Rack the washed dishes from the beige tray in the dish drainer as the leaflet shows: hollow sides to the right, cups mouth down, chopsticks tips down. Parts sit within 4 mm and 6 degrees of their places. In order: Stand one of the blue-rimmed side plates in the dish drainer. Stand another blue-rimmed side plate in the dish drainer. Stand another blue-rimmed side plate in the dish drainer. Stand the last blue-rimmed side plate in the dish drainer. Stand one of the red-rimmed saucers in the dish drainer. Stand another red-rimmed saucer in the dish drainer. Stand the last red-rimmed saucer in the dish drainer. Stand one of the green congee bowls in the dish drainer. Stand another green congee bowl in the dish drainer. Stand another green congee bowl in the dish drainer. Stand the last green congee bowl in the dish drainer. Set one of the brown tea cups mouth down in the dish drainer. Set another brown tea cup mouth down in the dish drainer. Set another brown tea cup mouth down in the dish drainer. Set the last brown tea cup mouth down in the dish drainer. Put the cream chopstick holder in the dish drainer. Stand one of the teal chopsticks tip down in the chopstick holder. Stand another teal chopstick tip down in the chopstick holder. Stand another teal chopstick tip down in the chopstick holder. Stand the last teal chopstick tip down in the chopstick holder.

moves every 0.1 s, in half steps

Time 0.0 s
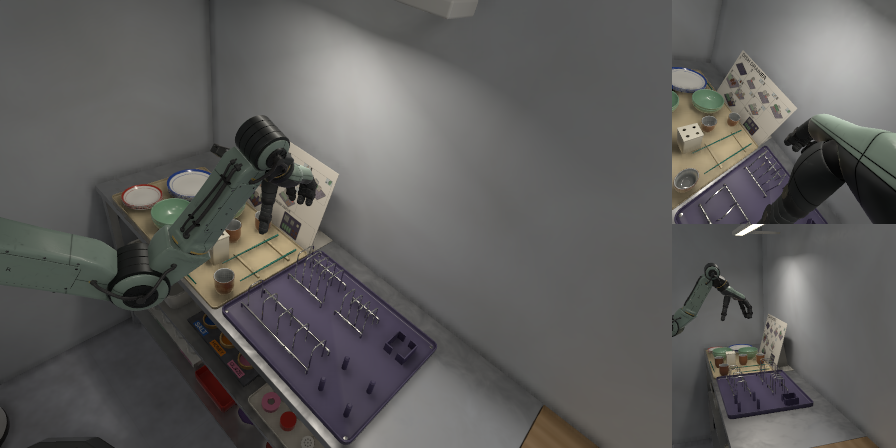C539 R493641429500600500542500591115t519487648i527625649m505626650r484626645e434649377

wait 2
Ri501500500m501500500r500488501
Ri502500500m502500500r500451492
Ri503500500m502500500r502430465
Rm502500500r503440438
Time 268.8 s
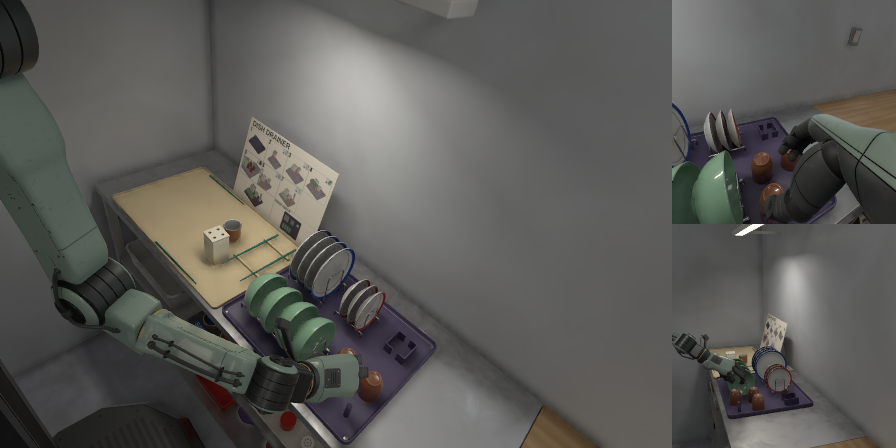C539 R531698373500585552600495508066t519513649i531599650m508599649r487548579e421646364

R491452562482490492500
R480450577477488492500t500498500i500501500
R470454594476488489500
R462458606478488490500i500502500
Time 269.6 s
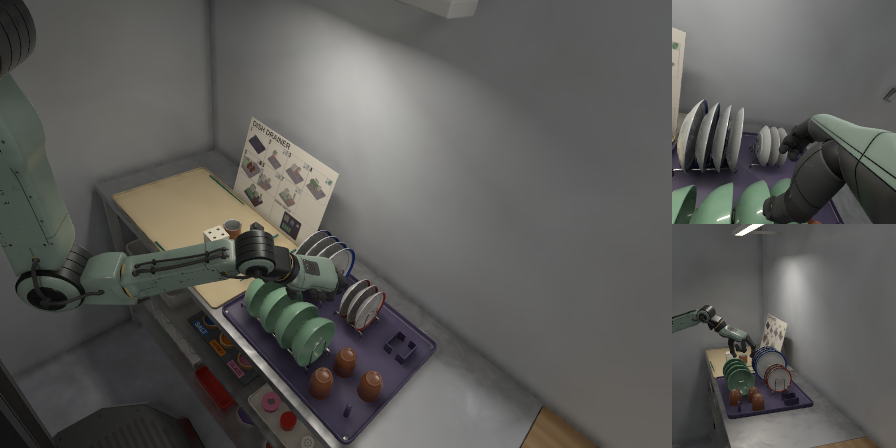C539 R516682412507597522596487526071t519511649i531601650m508601649r487548579e402648371

R457486588485490493500t500498500i499501500m500501501
R454490589485492493500
R452492588487492494500i500501500m500501500
R451494585487492494500i500501500
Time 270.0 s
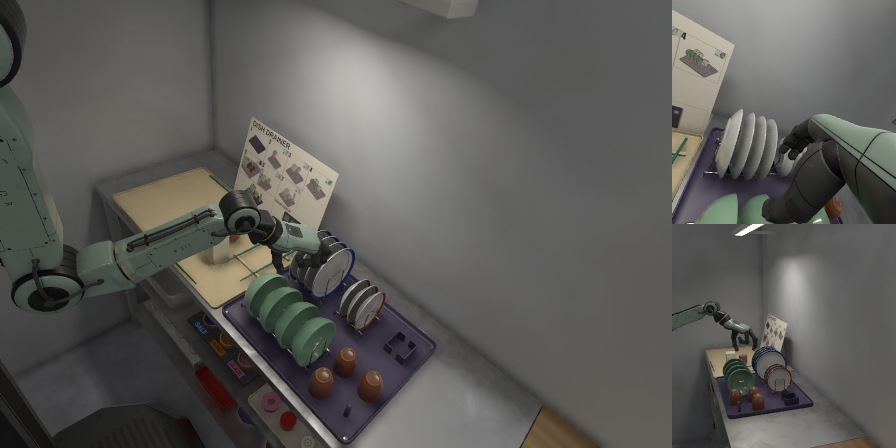C539 R506680431511599511593486534073t519510649i531602650m508602650r487548579e400648370

R452496584487490494500
R451498585487490494500t500499500i500501500m500501500
R449502586485492493500
R448504588485492493500
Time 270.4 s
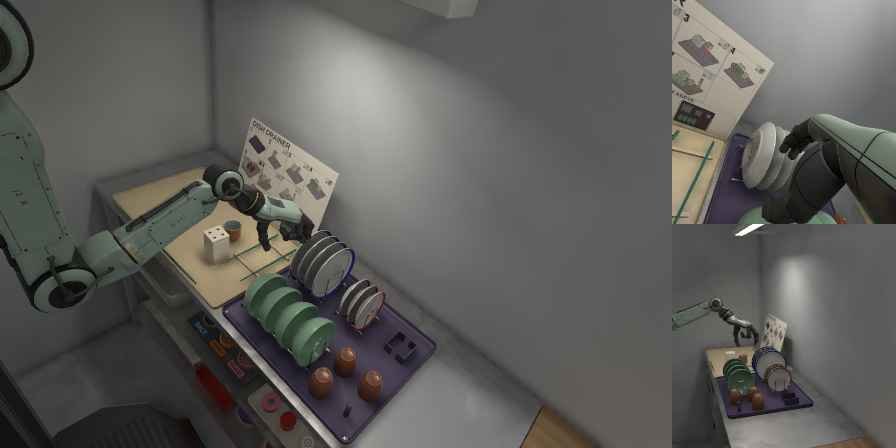C539 R495680449517599500590485541075t519509649i531603650m508603650r487548579e402648371

R445506589485492495500
R442508592485490495500
R438512595483490494500
R434518599481490493500
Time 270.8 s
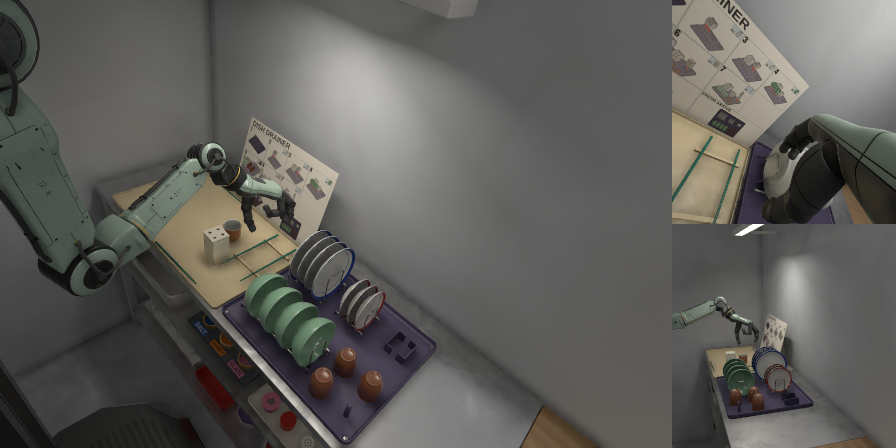C539 R481682470523597488586486549075t519509649i531603650m508603650r487548579e407648381

R428522603481488493500
R426526602479488493500
R426532598477488492500
R429536586477488492500
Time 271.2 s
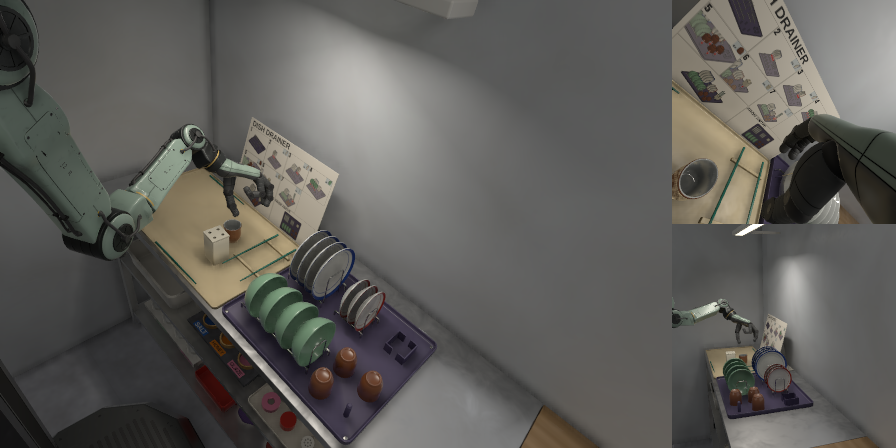C539 R465688491531591473580489558075t519509649i531603650m508603650r487548579e408644399

R434540575479488493500
R442542563481488493500
R449544547481488493500
R453548535482488492500
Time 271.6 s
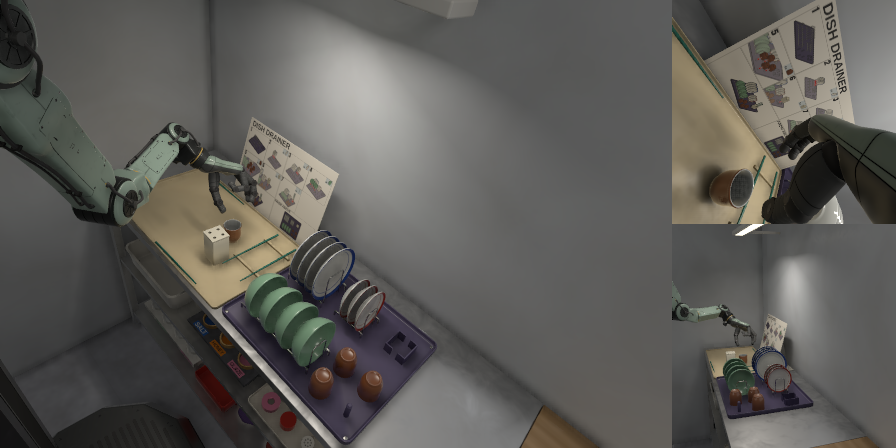C539 R453698503540583462575494566075t519509649i531603650m508603650r487548579e405638416

R459550523482490492500
R465550513483490494500
R474544503485492495500
R483536499489494495500
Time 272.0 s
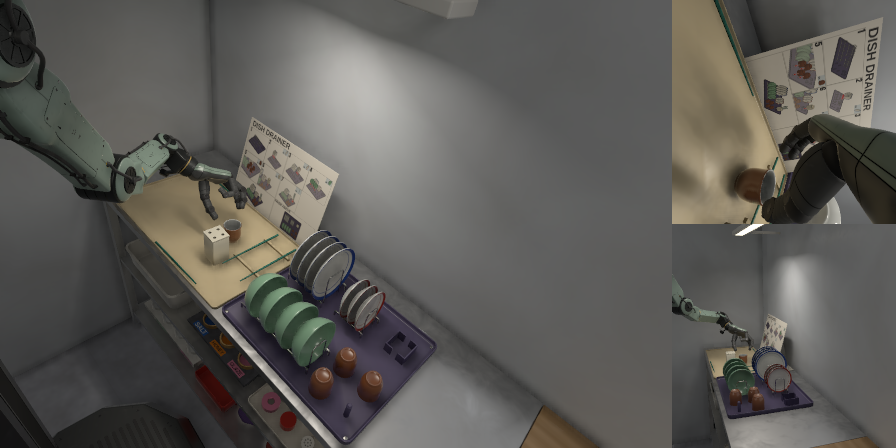C539 R446708506548575454570499572075t519509649i531603650m508603650r487548579e402632426

R492520498
R498504499499498502500
hold
hold
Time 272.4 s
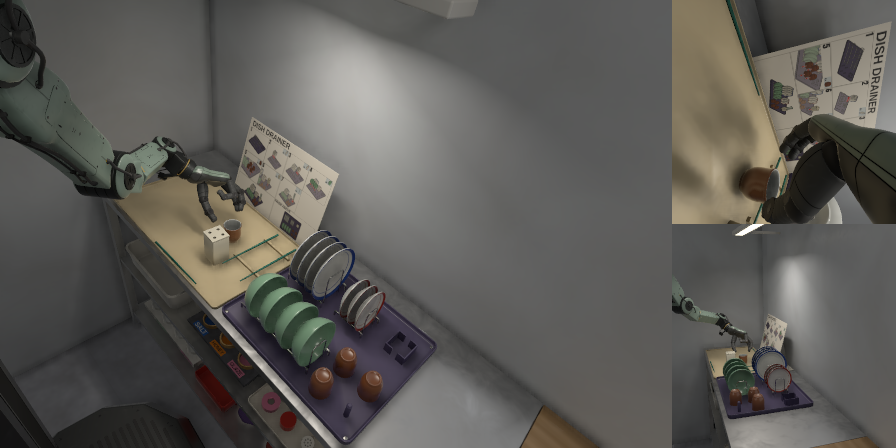C539 R446709505548574454569500572075t519509649i531603650m508603650r487548579e401631428

R508516493
R515532487t500504500i500498500m500498500r500500499
R519538482t500501500i500499500m500499500r500500501
R519538482t500501500m500499500
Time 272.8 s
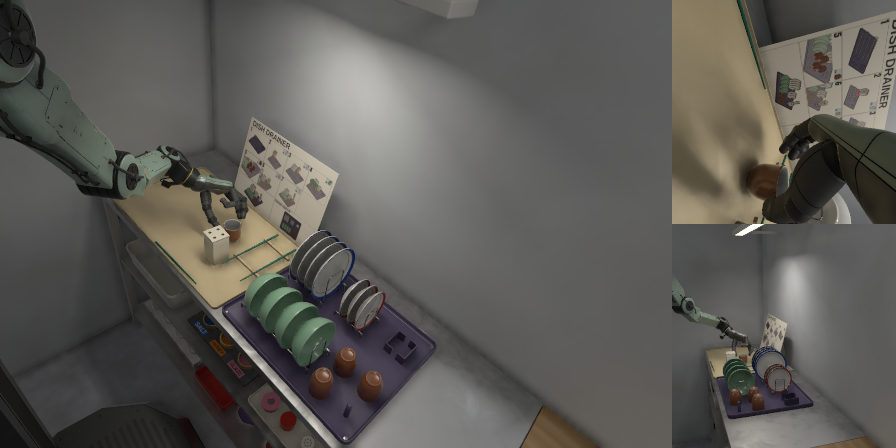C539 R449716502548574454569500572072t519511649i531602650m508602650r487548579e402631428

R517534482t500505500i500497500m500497500r500500499
R513526486t500502500r500500499
R510522489t500501500i500499500m500499500r500499500
R509518491t500504500i500497500m500497500r500500499
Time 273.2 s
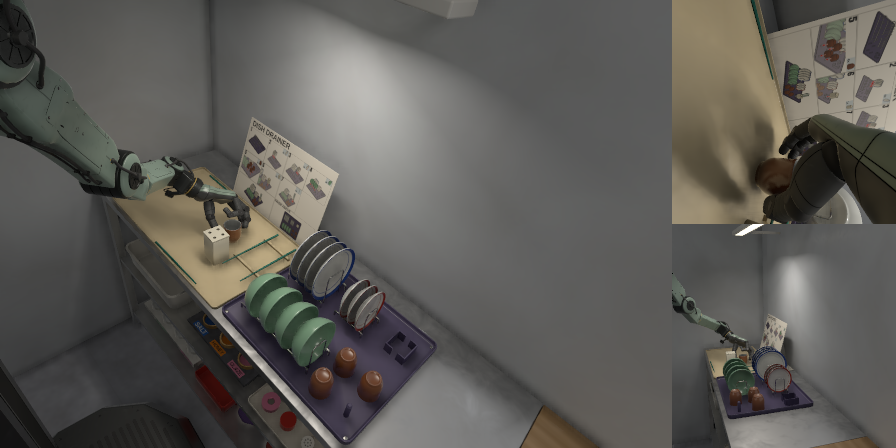C539 R452722499548574454569500572067t520513649i531600650m508600650r487548579e404630429

Rt500499500i501500500m500499500r500500501
Rt500503500i500498500m500498500r500501500
R500500500t500499500r500500501
Rt500501500i500498500m500498500
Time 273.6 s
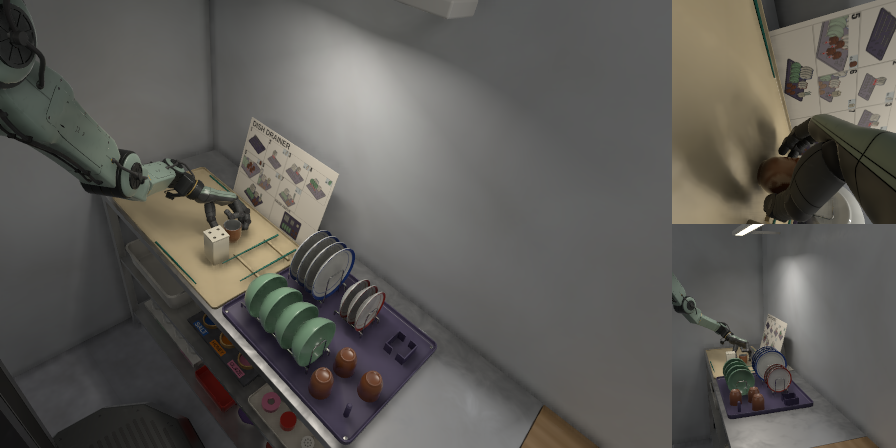C539 R452723499548574454569500572064t520515649i531598650m508598650r487548579e404630429

Rt500504500i500495500m500495500
Ri500495500m500495500
Rt500504500i500495500m500495500
Rt500504500i500495500m500495500
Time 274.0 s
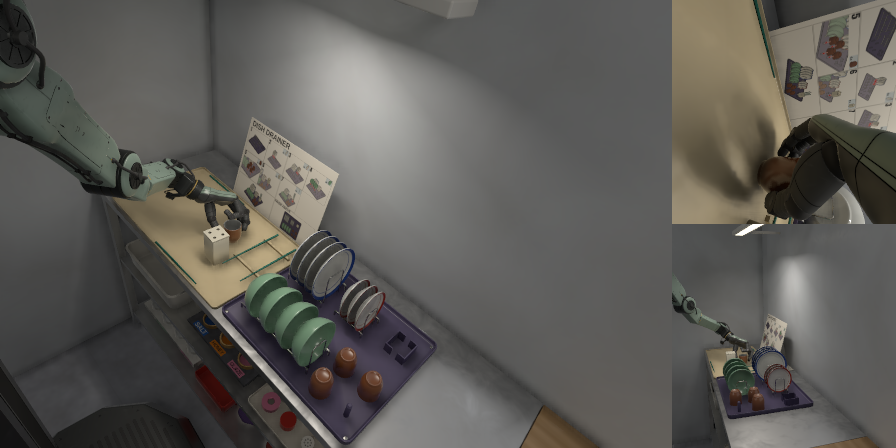C539 R452723499548574454569500572054t520519649i531592650m508592650r487548580e404630429

Rt500504500i500495500m500495500
Rt500504500i500495500m500495500
Rt500499500i500495500m500499500
Rt500503499i500499499m500499499
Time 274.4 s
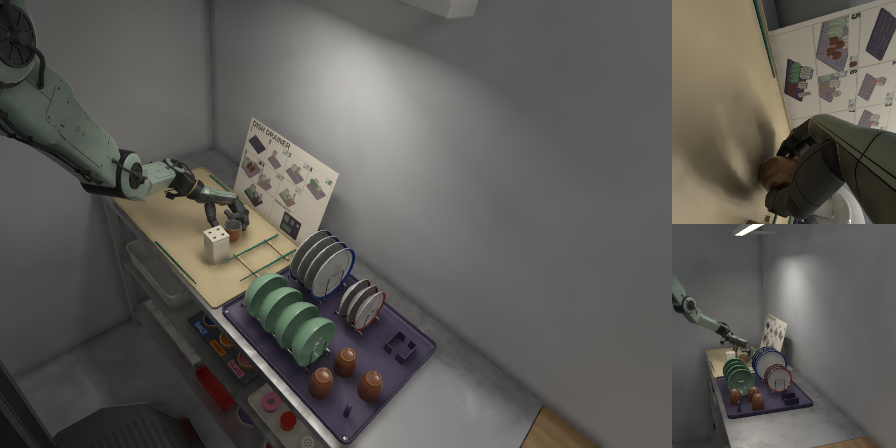C539 R452723499548574454569500572049t520519649i531587650m508589650r487548580e404630429

Rt500508499i500498499m500498499r500500498
Rt501513498i499497499m500496499r500500496
Rt500511499m500495499
Ri499495500m500494499r500500496
Rr500500497
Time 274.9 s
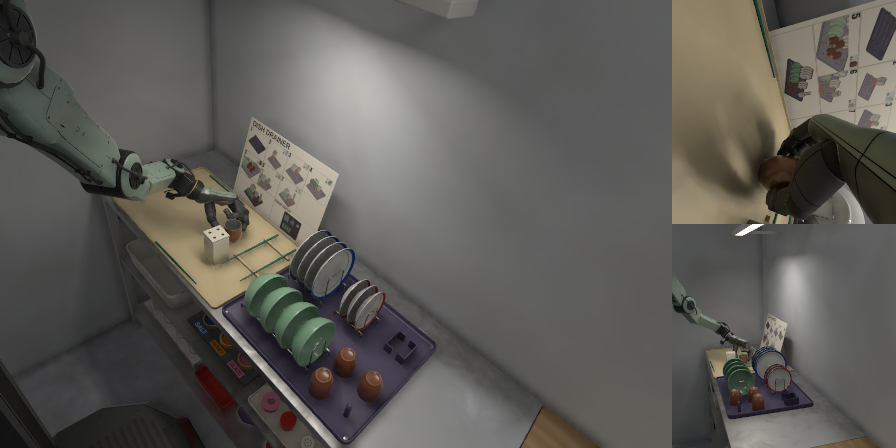C539 R452723499548574454569500572047t520522649i531588650m508589650r487548575e404630429

Rr500500497
Ri500495499r500501497
hold
R500496500r500501497
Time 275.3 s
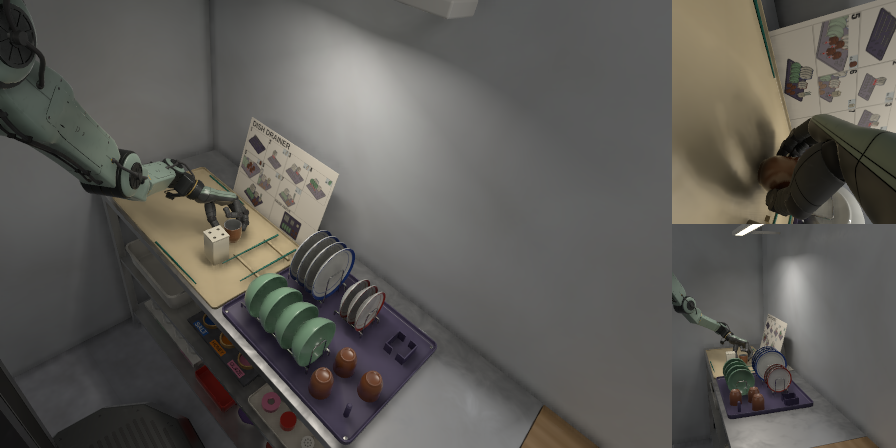C539 R452723499548574454569500572047t520522649i531588650m508588650r487549571e404630429

R497486501501498503500
R493474501504498506500t501511498r500501497
R488470501505496513500
R481476502508492521500
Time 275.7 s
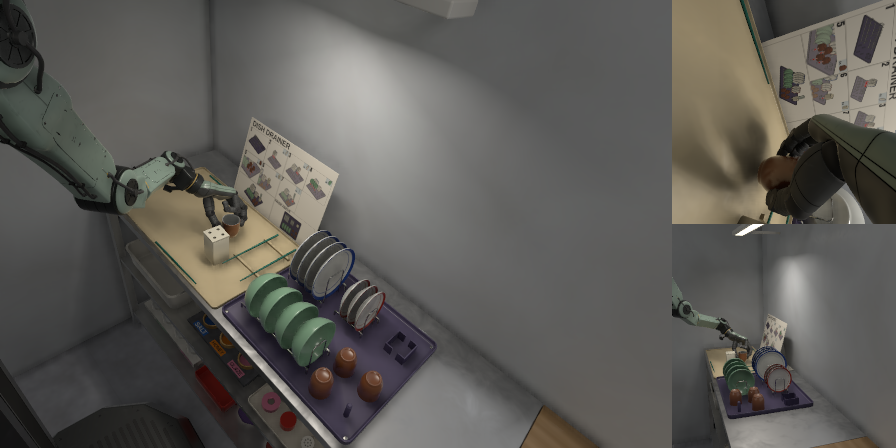C539 R450718500544579458567503575047t520522649i531588650m508588650r487550568e404635421

R475482502511488525500r500502499
R472484503512488527500
R471486506512488532500
R468490507512486532500
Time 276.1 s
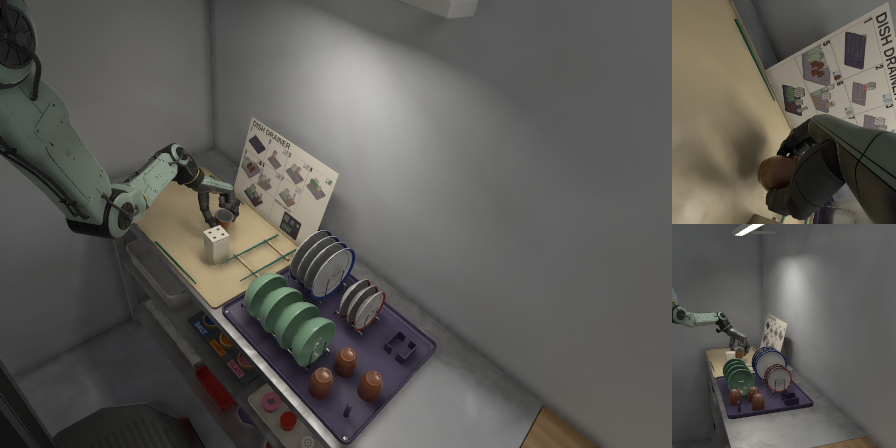C539 R443715501528591469557510581047t520522649i531588650m508588650r487552567e405641409

R468494507512486532500
R466496506513486533500
R465498508513486533500
R468502507513486533500
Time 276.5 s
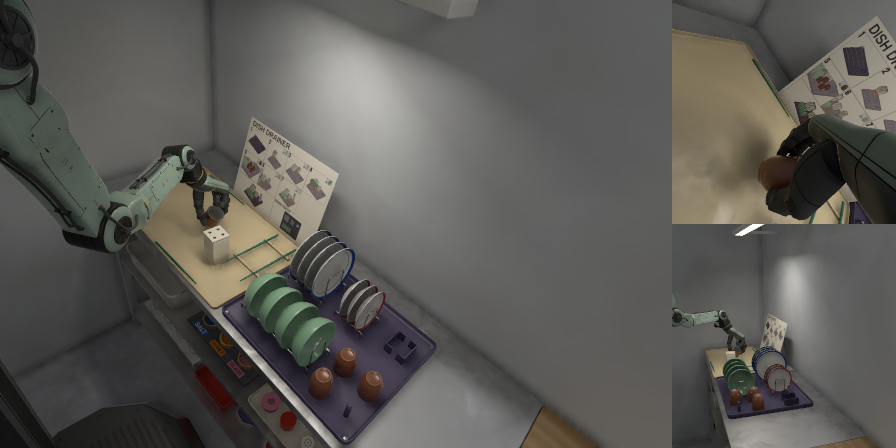C539 R434714503508598480544514589047t520522649i531588650m508588650r487552567e407643402

R468504507511488534500
R467506509511488534500
R467508509513486533500
R466510506513486535500
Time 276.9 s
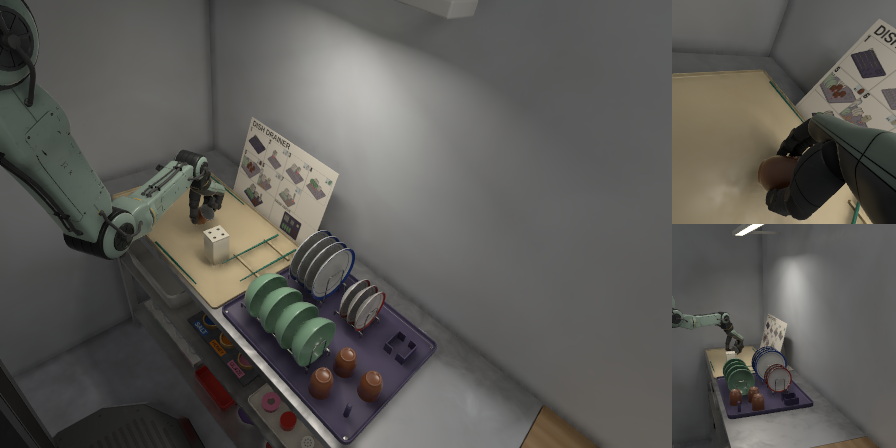C539 R425716505485598489530515594047t520522649i531588650m508588650r487552567e409644399

R466510506513486535500
R467510509514488535500
R467512509514488535500
R465512508513486535500
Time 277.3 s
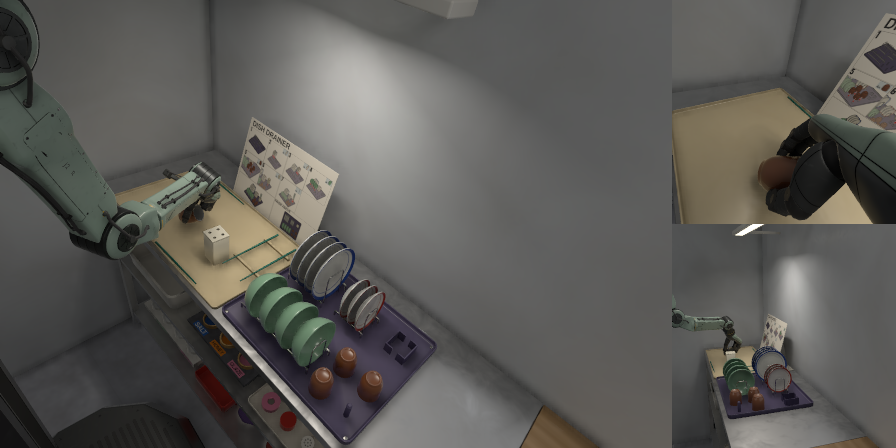C539 R417718507461592495516512598047t520522649i531588650m508588650r487552567e411644400

R467512509513486535500
R467512509513486535500
R468510507512486536500
R472510509511488534500
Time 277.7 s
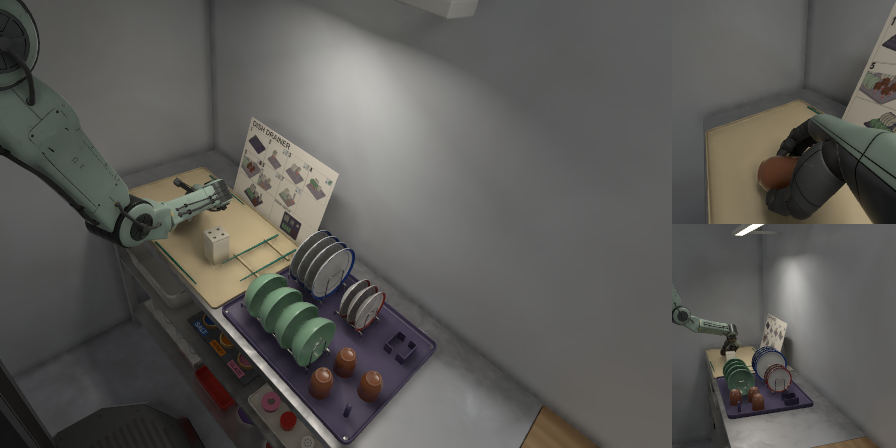C539 R408719510439579498503505600047t520522649i531588650m508588650r487552567e416641406

R477512507510490527500
R482514505508492521500
R490516502
R498516499501500503500
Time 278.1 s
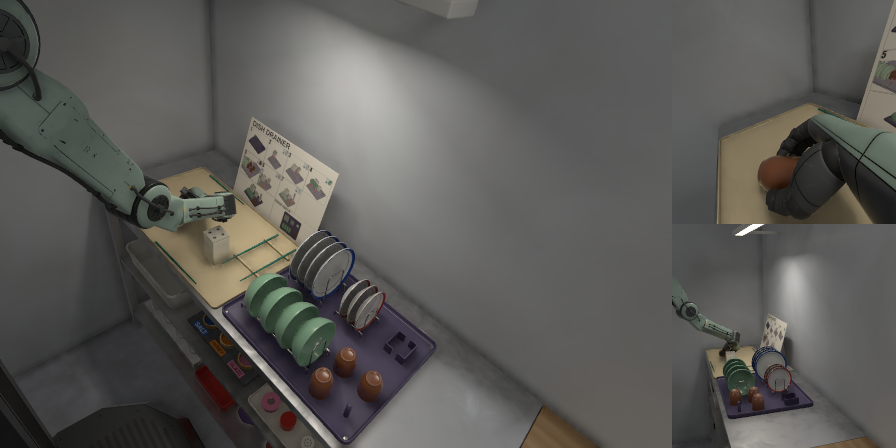C539 R405722511430571498498500600047t520522649i531588650m508588650r487552567e421636416

R499518497
R500516500
hold
R500502500
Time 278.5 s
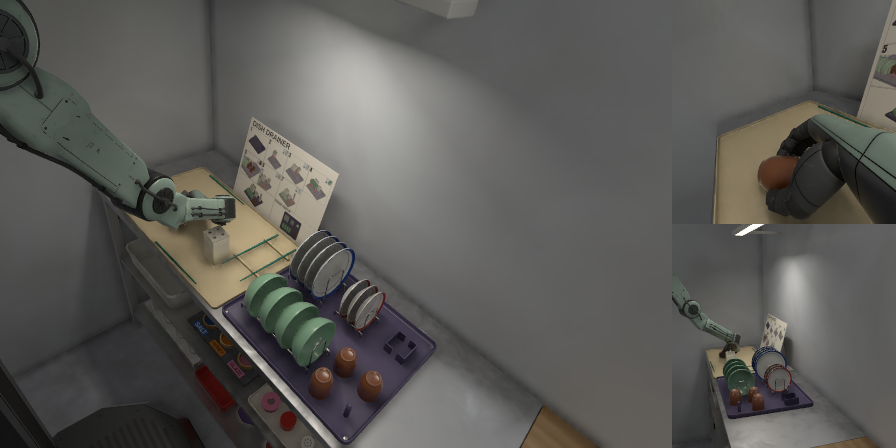C539 R405725511430571499498500600047t520522649i531588650m508588650r487552567e423634420

hold
hold
Rt500507499i499497499m500496499
Rt500501500i500499500m500499500
Rt500499500i500501500m500501500
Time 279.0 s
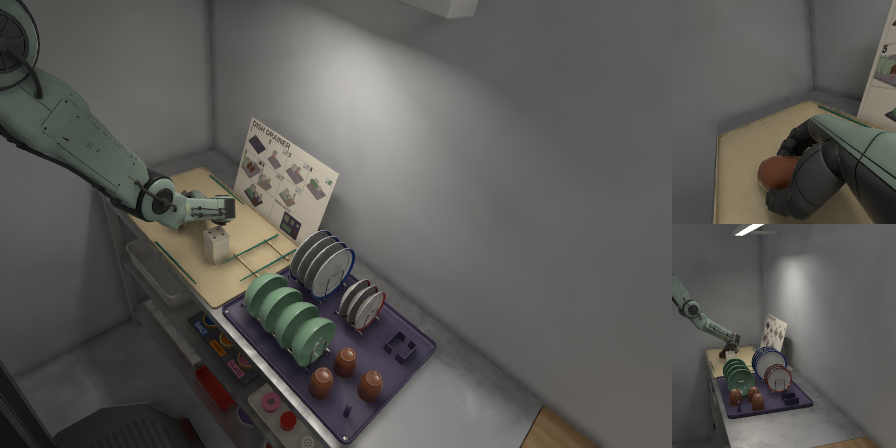C539 R404725511430571499498500600048t520521649i531588650m508588650r487552567e423634419

hold
Rt500499500i500501500m500501500
Ri500501500m500501500
Rt500496500i500504500m500504500
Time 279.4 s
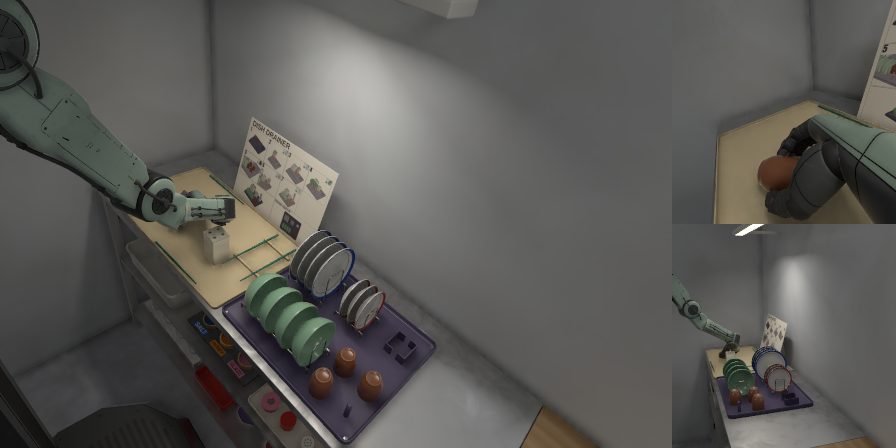C539 R404725510430571498498500600051t520519649i531589650m508590650r487552567e423634419

Rt500493500i500508500m500508500r500498504
Ri500508500m500508500r500497508
Rt500497500r500497508
Rr500499507
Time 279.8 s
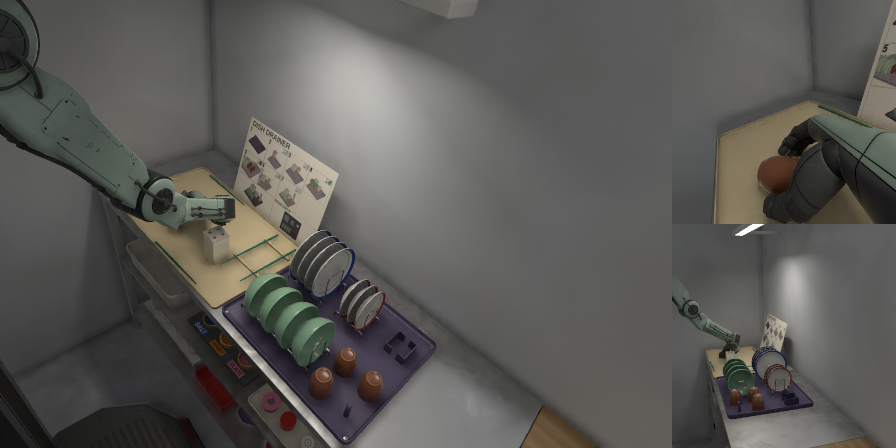C539 R404725511430571498498500600065t520513649i531598650m509598650r487549574e423634419

Rr500499505
hold
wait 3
Ri500501500
R500498500
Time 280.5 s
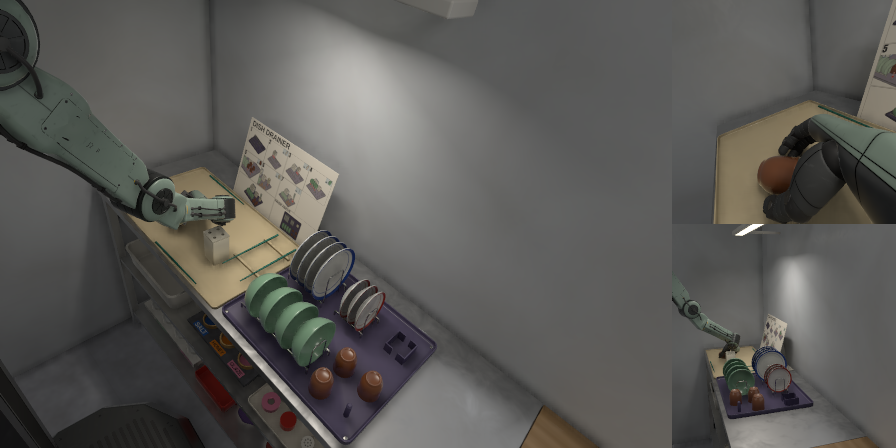C539 R404725511430571498498500600066t520513649i531599650m509599650r487548579e423634419

hold
R500498500499500497500
R498496499500500491500
R496496498501500483500
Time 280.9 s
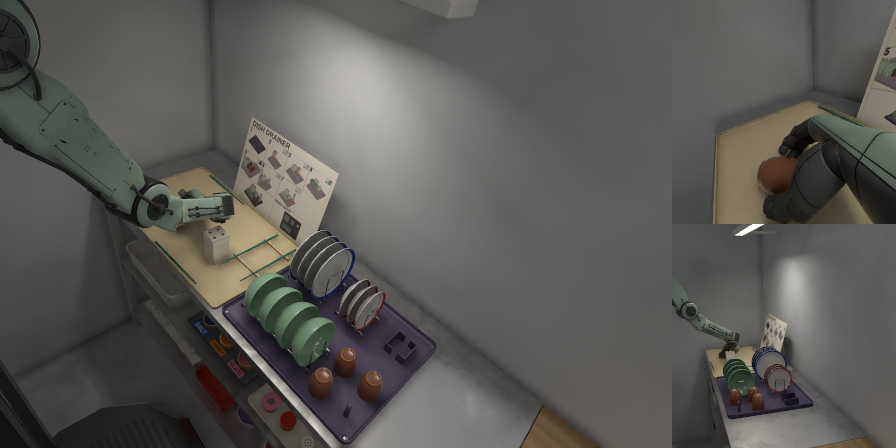C539 R404724511433574498498500600066t520513649i531599650m509599650r487548579e421636417

R494496499502500477500
R494496499501500470500
R494496499500500462500
R491496500502500457500
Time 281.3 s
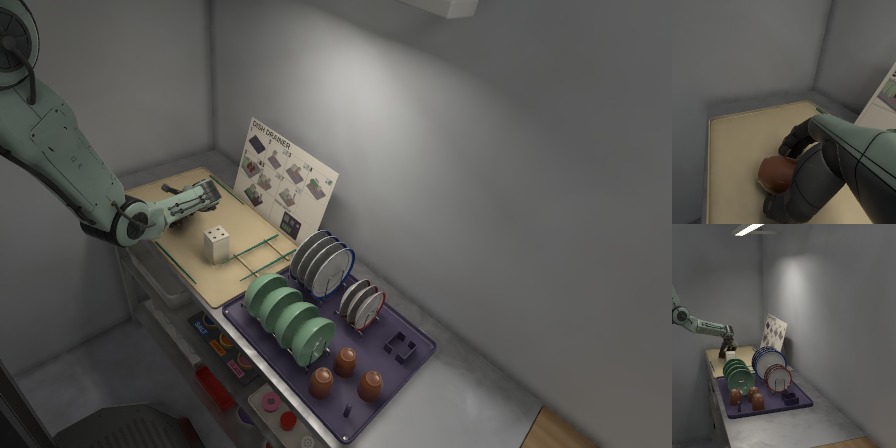C539 R404724510455589499498501600066t520513649i531599650m509599650r487548579e413641406

R488496501501500454500
R489496499501500454500
R491496500502500457500
R491498500502500459500
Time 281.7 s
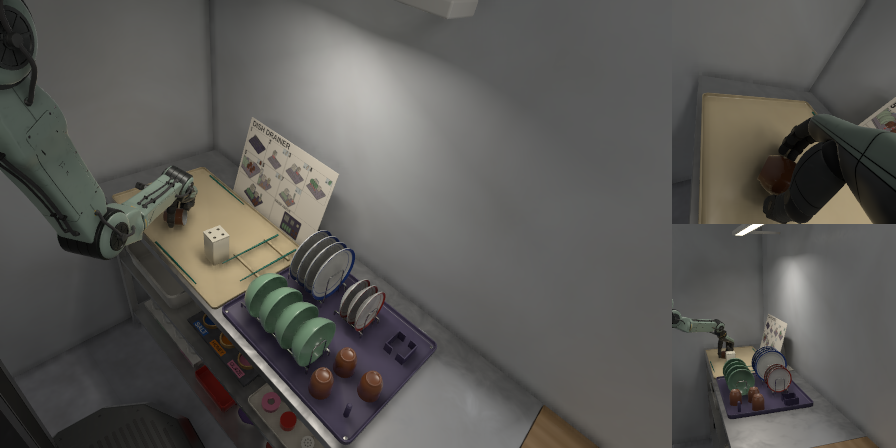C539 R403724510487599500498500600066t520513649i531599650m509599650r487548579e406644399

R491500500499498460500
R491500500500498458500
R491500500502500457500
R489502499502500459500
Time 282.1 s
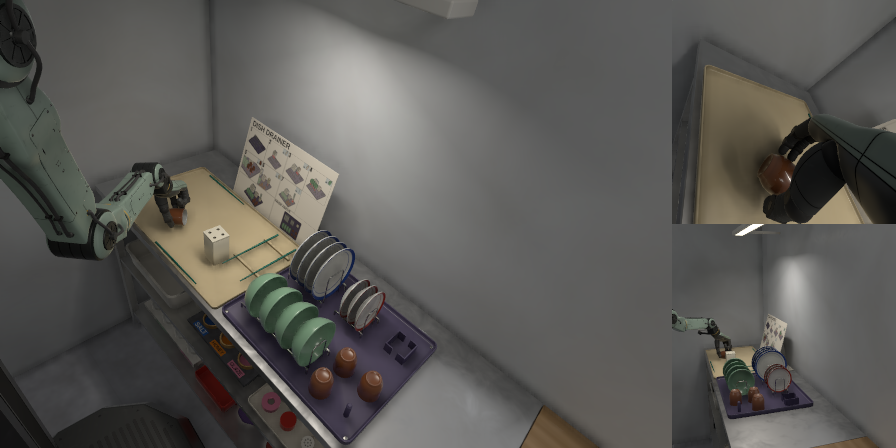C539 R403724511519598501498500600066t520513649i531599650m509599650r487548579e402645397

R490504498500500458500i500499500
R492504498501500456500
R491504500501500454500t500501500m500499500
R491506500500498452500
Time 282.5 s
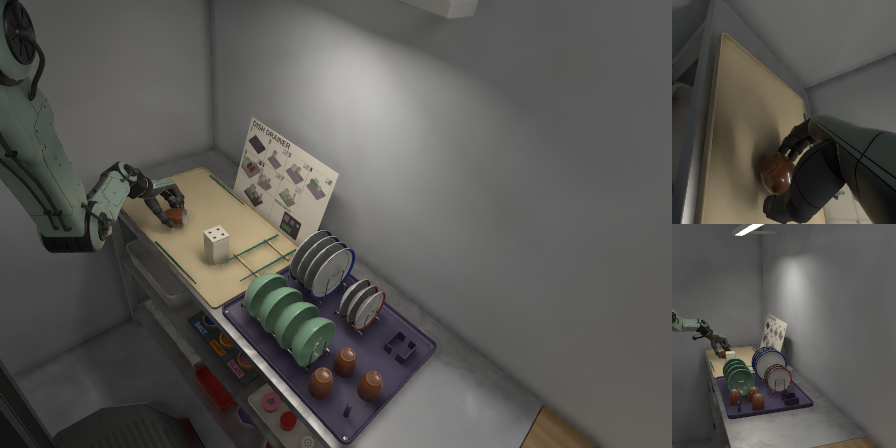C539 R402724510550586501498500600065t520514649i531598650m509598650r487548579e396644400

R491506500500498452500
R493504501501500456500
R494506499501500461500
R494506499501500465500t500502500i499499500m500499500
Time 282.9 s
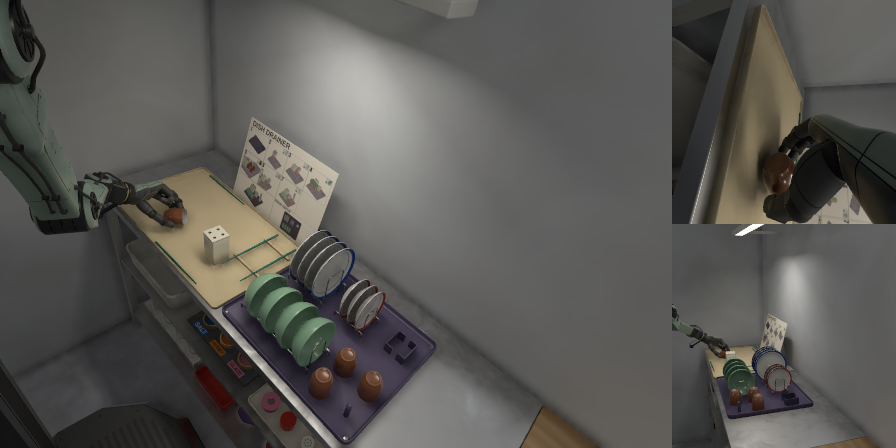C539 R402725510575566502498500600065t520514649i531598650m509598650r487548579e389640408

R496504500499500469500t500506500i499497500m500497499r500501499
R497502501499500479500t500503500i500496500m500496500r500500501
Rt500504500i500495500m500495500r500500501
R501500498500500500500t500504500i500495500m500495500
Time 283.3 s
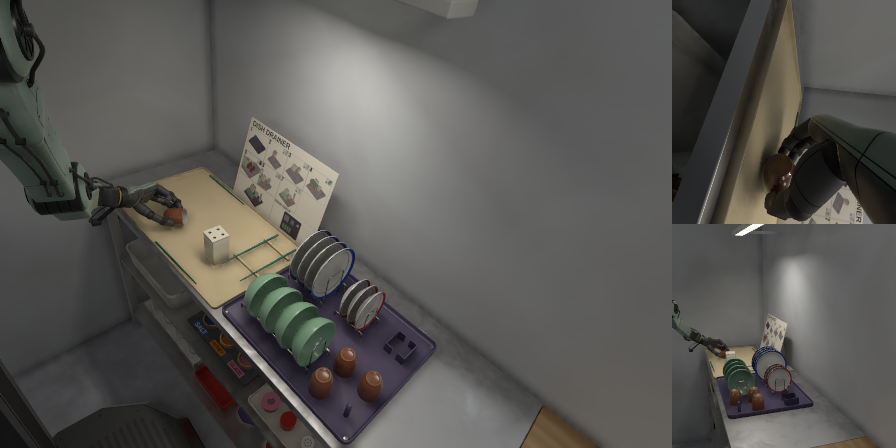C539 R401724511583556502498500600055t520518649i531593650m508593650r487548580e383636417

Ri500495500m500495500
Rt500504500i500495500m500495500
Rt500504500i500495500m500495500
Rt499499500i500495500m500501500
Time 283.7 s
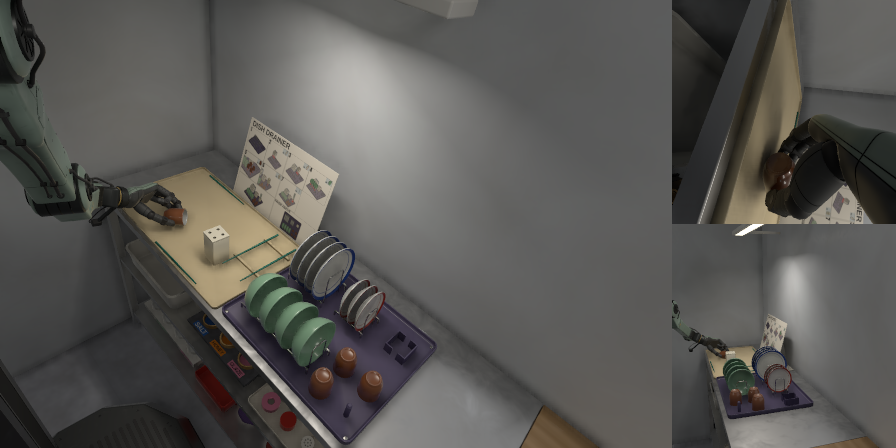C539 R401724510583556502498500600048t520521649i531588650m508589650r487548580e383636416

R500500500t500502500i500499500m500499500
Rt500506499i500499499m500497499r500500498
Rt501511498i500498499m500495498r500500496
Rt501511498i500496499
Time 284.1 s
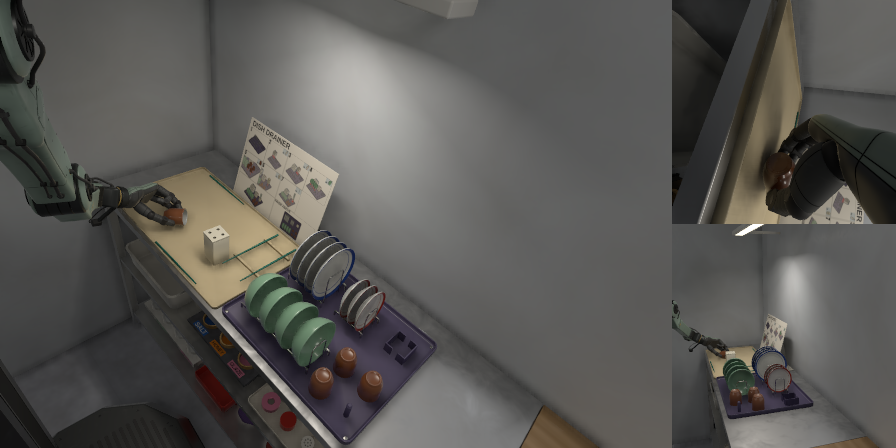C539 R402724510583556502498500600047t520522648i531588650m509589650r487548577e383636416

Rt501511499i499495500m499494499r500500496
Rt500510499r500500497
Rr500500497
Ri500495499r500501497
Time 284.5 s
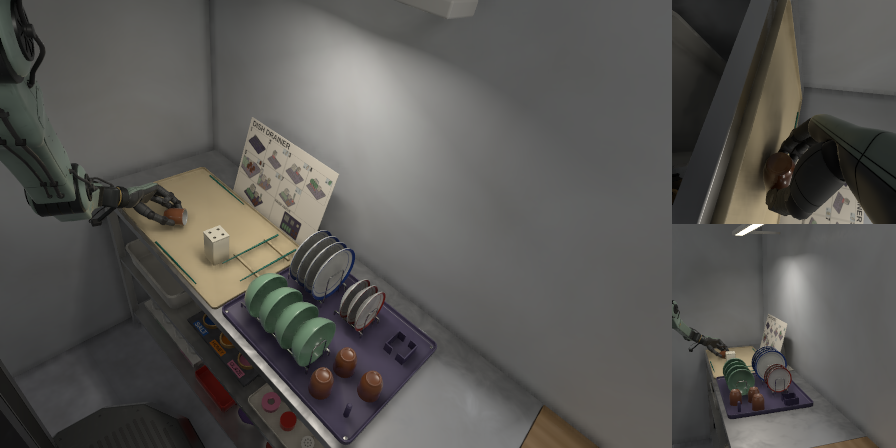C539 R401724510583556502498500600047t520522649i530588650m508589650r487548573e383636416

R503486499
R505466498503502499500r500501497
R521452488509508500500
R547446469518518499500r500501497
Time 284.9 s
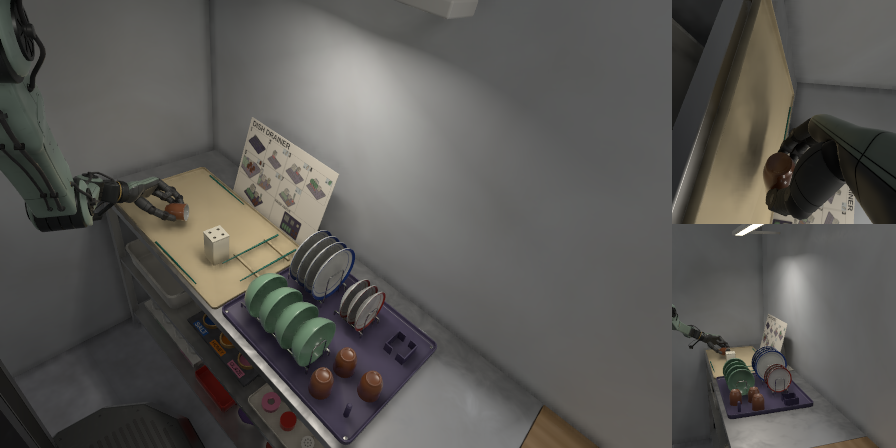C539 R405717508583556501502495600047t520522649i531587650m508588650r487550570e387640409

R569442455527526499500
R581438449533530500500
R586434443534532498500r500502499
R585434440534532498500
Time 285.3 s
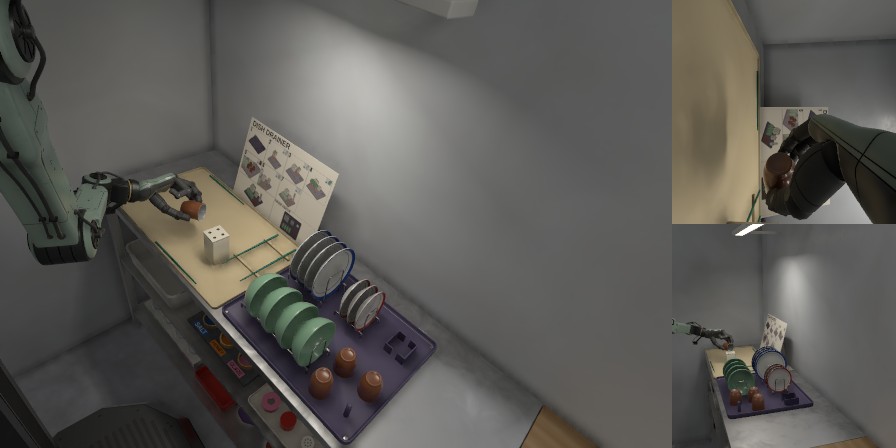C539 R423703497581558496524472593047t520522649i531587650m508588650r487551568e395645393

R586436439534532498500
R585438436535534496500
R585440436535534496500
R586440434532534497500
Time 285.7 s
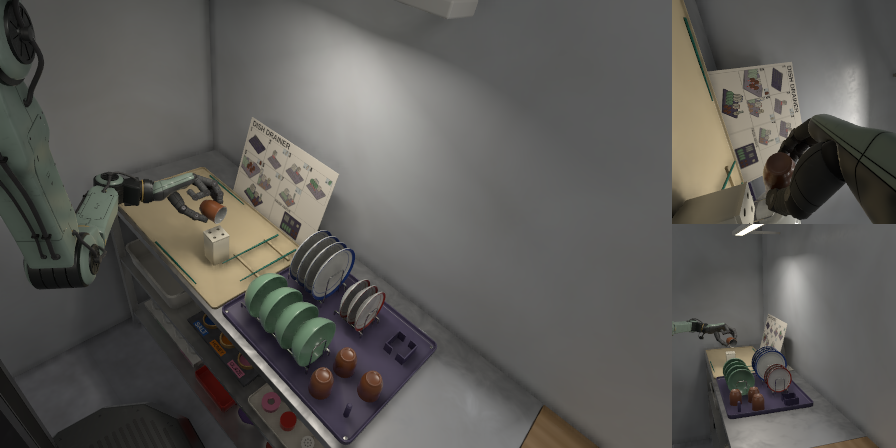C539 R441689482579560492546450573047t520522649i531587650m508588650r487552567e400648381

R585442431532534497500
R584444429534534498500
R585446427535534496500
R585450422535534496500
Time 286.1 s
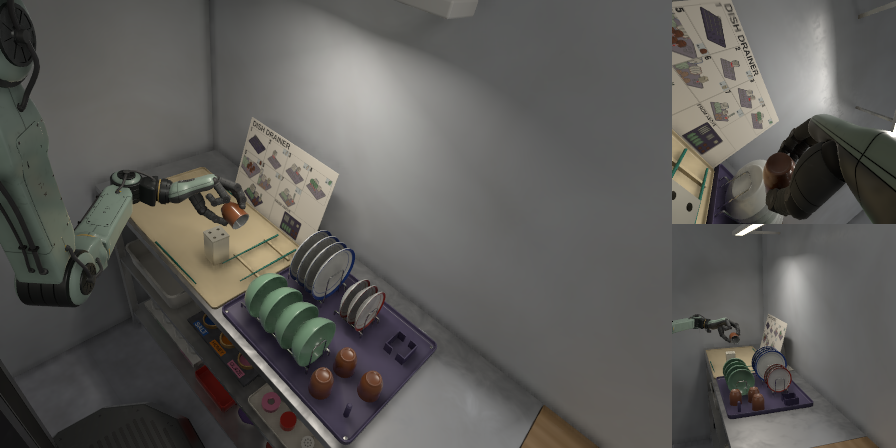C539 R460677466576563488561435545047t520522649i531587650m508588650r487552567e402648371

R585454421534534498500
R584458420534534498500
R583462417535536496500
R583466415537536497500
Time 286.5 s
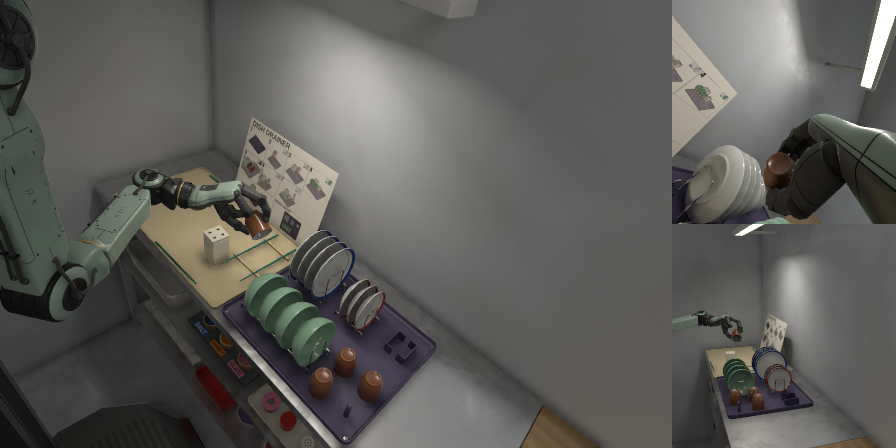C539 R478668448573567487569428508047t520522649i531587650m508588650r487552567e401648365

R584472413536536499500
R583478411536536499500
R579484411534534498500
R573492415532534497500
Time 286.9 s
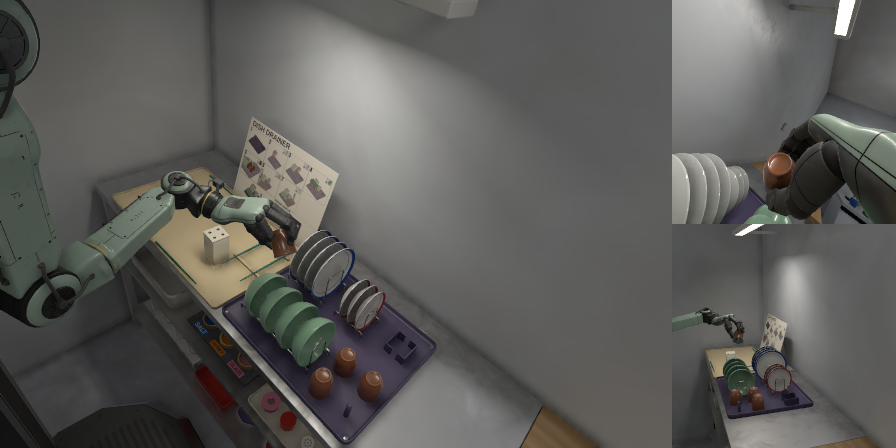C539 R496664428568572488567431471047t520522649i531587650m508588650r487552567e398648363

R569498418532532497500
R566504420529530498500
R567512418531532499500
R570520411534534498500
